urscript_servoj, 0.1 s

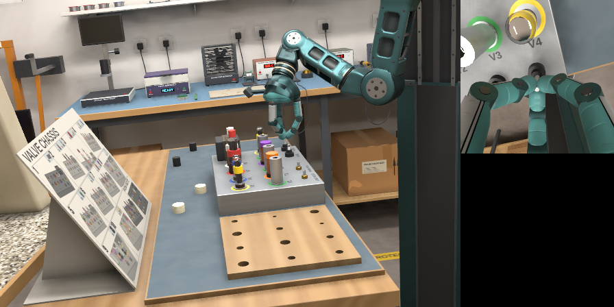R joints 79 5 118 42 -109 118, 209 -295 108, 0 0 -100, -100 -3 0, 2, tips 0 -10 152, 8 5 152, -7 4 152. Torso joints 771. Base. Camera 1274 640 452, -65 -71 -26, -71 69 -10
servoj([1.3767, 0.0826, 2.0529, 0.7335, -1.8981, 2.0643])
rq_move(252)
set_thumb([0.000, -0.010, 0.152])
set_index([0.008, 0.005, 0.152])
set_middle([-0.007, 0.004, 0.152])
set_torso([0.771])
set_base([0.000, 0.000, 0.0000])

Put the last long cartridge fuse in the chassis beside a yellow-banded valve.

servoj([1.3766, 0.0804, 2.0471, 0.7316, -1.8920, 2.0587])
rq_move(255)
set_thumb([0.000, -0.003, 0.149])
set_index([0.001, -0.001, 0.148])
set_middle([0.000, -0.002, 0.148])
set_base([0.000, 0.000, -0.0001])
